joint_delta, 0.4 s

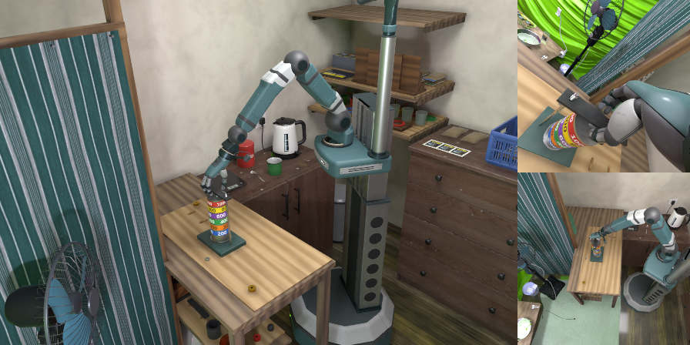R joints -17 31 107 5 -7, 617 182 264, 3 -7 -100, 92 39 0, 41, tips 14 19 124, 24 74 125, 6 76 125. Torso joints 792. Base. Camera 659 1692 1116, -13 -88 -46, -98 17 -5

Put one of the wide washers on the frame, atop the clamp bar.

R500482497521500504t500497500i500503500m500501500 B500500500
